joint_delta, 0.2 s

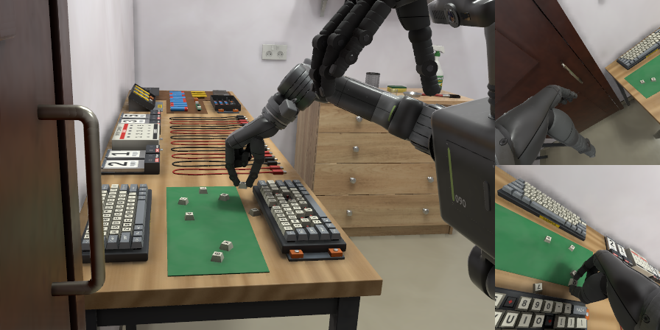R joints 124 52 -94 123 69 -91 86, 510 -206 50, 0 0 -100, 96 -28 0, 3, tips 15 34 125, 16 59 125, 7 44 67, -10 41 60, -21 40 54. L joints 153 55 -83 92 97 -106 39, 462 298 320, 0 0 -100, -100 0 0, 96, tips 15 12 123, 21 -106 124, 4 -106 125, -13 -107 122, -28 -104 102. Torso joints 129. Base. Camera 678 793 387, -17 -94 -29, -99 16 4

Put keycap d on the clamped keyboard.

R504436527533525478544497t501506498i501495499m500500500r500500500l500500500 B500500500
